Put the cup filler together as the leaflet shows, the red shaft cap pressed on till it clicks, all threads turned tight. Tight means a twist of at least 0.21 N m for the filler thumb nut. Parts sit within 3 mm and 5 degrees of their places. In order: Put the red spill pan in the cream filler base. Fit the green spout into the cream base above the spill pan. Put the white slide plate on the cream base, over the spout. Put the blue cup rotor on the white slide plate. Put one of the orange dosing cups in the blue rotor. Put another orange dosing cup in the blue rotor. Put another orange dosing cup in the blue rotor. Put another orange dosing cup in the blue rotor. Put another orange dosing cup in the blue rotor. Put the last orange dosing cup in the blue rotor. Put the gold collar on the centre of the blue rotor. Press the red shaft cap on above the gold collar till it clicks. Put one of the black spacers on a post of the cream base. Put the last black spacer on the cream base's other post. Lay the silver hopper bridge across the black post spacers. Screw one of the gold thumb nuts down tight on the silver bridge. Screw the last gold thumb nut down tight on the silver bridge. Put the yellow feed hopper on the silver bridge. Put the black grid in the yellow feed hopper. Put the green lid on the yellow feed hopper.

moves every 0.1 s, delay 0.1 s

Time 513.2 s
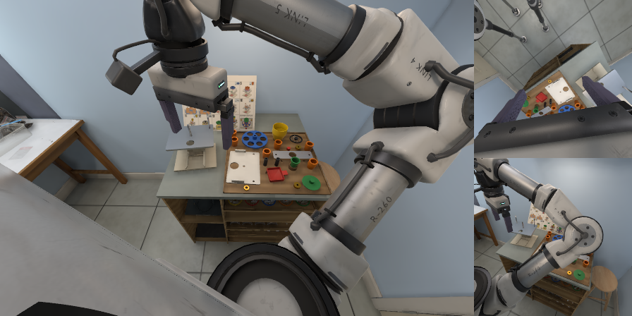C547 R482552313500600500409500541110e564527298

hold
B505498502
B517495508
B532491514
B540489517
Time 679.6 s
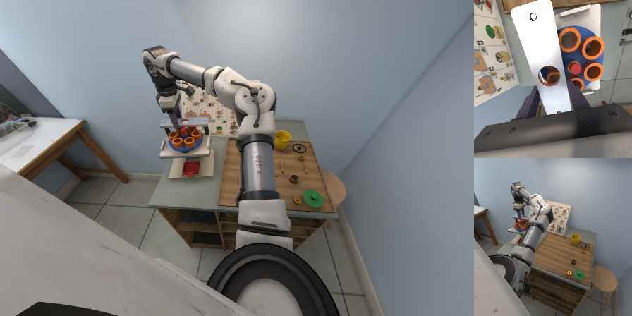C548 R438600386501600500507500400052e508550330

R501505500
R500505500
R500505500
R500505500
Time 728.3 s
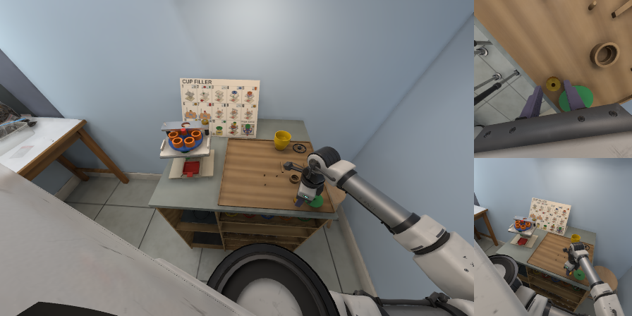C548 R559645322501600499544500590042e595582241

R500510500
R500506500
R500503500
hold
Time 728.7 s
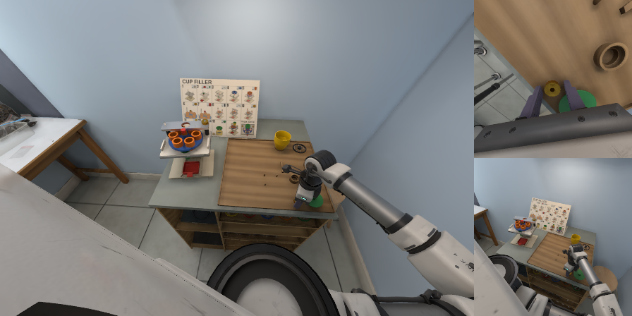C548 R559648322501600499544500590042e595583241

hold
R500500500500500500477
hold
hold
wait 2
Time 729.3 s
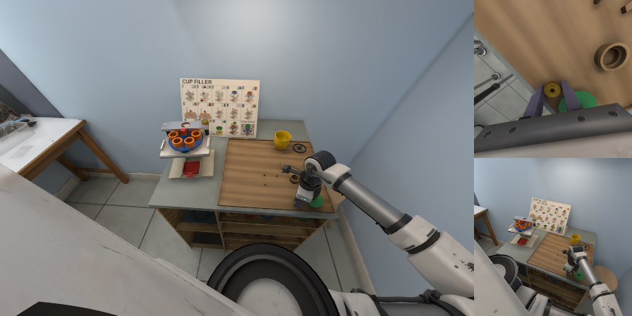C548 R559648322501600499544500590028e595583241

hold
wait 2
R499493500500499500500
R496485501500497500500
R488480505500494500500
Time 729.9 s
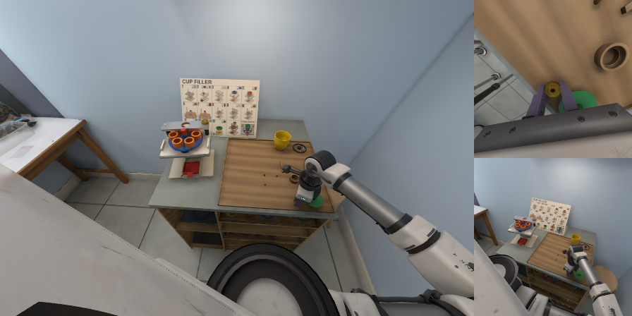C548 R558645322501600499543500590027e595582241

R480478509500490500500e501492518
R471477513500486500500e500492528
R463475517500483501500e499491538
R459475519500482500500
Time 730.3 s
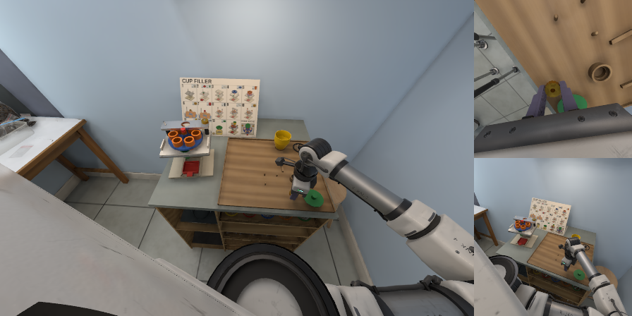C548 R549636327501600499528500596027e595577253

R457477520500482500500
R456477520500482500500
R456477520500481501500
R456478520500481501500
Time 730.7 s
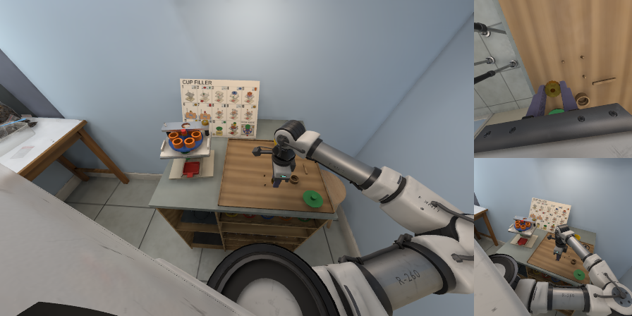C548 R530627335502600500501500600027e590573273

R456478520500482500500
R455479521500482500500
R455479521500481500500
R455480520500481500500
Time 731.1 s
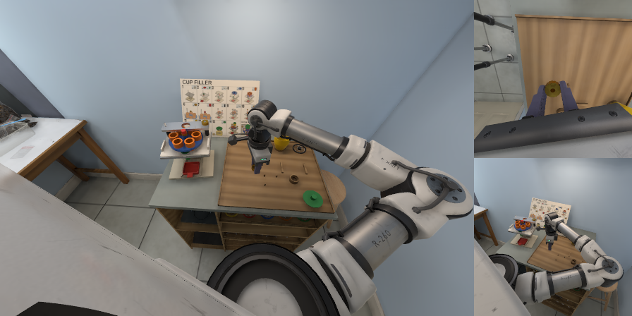C548 R511618344501600499473501596027e580567293

R455480521500481500500
R455480521500482500500e465493539
R455481521501482500500
R454481521501481501500
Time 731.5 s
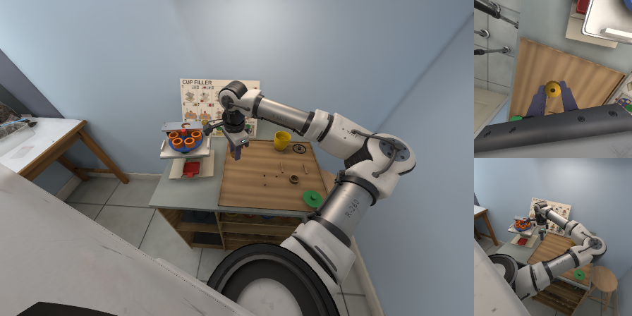C548 R492610353502600499448502585027e565563310

R454481521500481501500
R454482521500482500500
R454483522501482500500
R454483522501481500500
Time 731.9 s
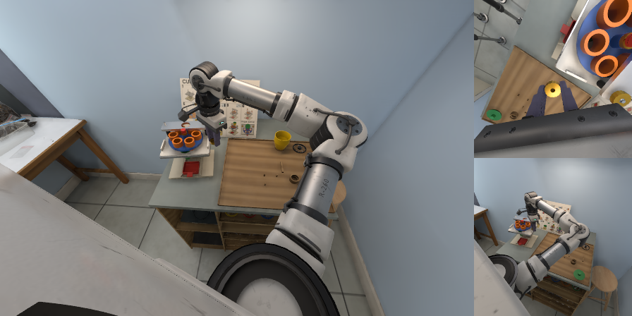C548 R469600364502600500424501565027e546558322

R454483522501481500500
R454484522501482500500
R453486522500482500500
R453487521500481500500
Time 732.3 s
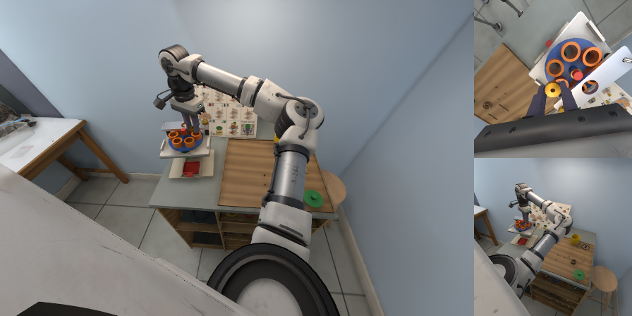C548 R450593373502600500409502542027e524555330

R453488521501481501500
R456491521501483501500
R459495520501485500500
R466502516501487500500
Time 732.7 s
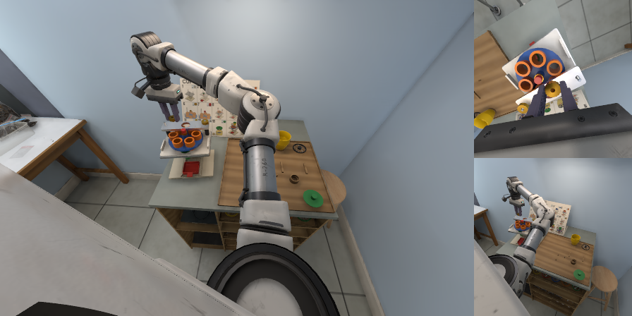C548 R433589381502600500402502520027e501554331

R475507512501489500500
R487510508
R496511504500498500500
R500508501500499500500
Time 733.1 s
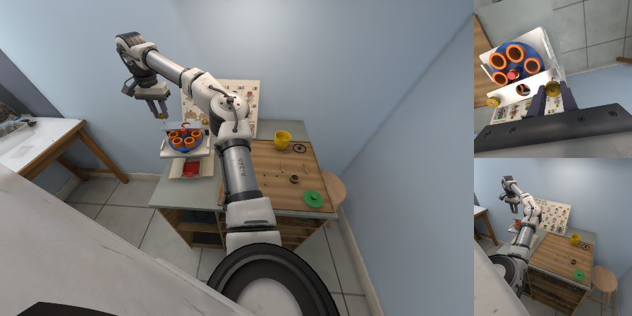C548 R424592385502600501400502507027e492556331

hold
hold
hold
R500501500
R500504500
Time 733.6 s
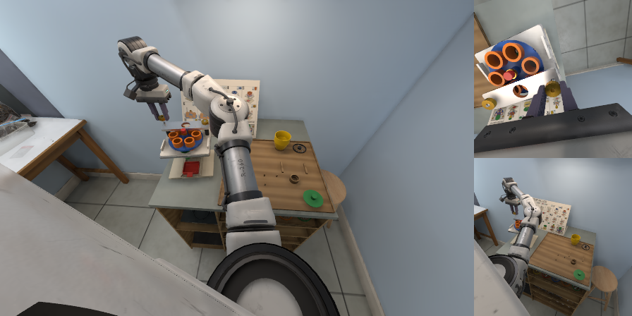C548 R424594385502600501400502506027e492556331

R500505500
R500504500
R500503500
R500503500
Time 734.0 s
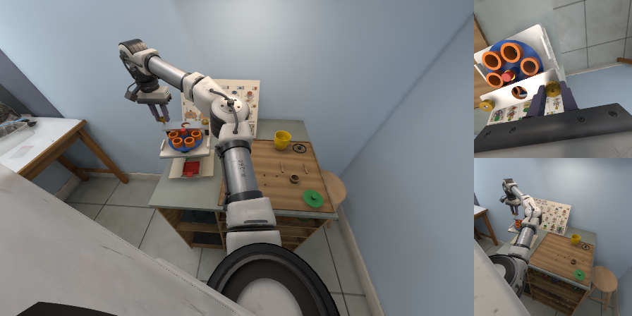C548 R424596385502600501400502506027e492557332

R500504500
R500505500
R500506500
R500506500
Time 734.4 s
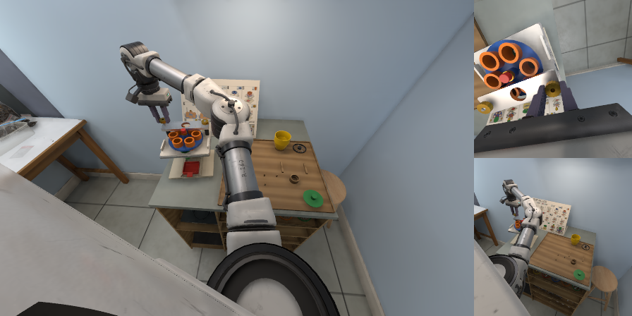C548 R423598385502600501400502506027e493558332

R501506500
R501504500
R500502500
hold
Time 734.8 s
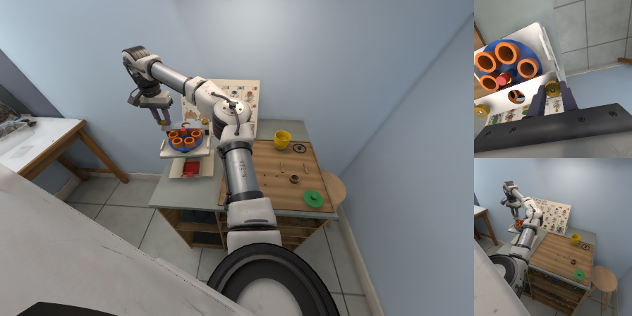C548 R424599385502600501400502506027e493559332

hold
R500501500500523501500
R500501500500545501500
R500501500500555501500
R500501500500555501500
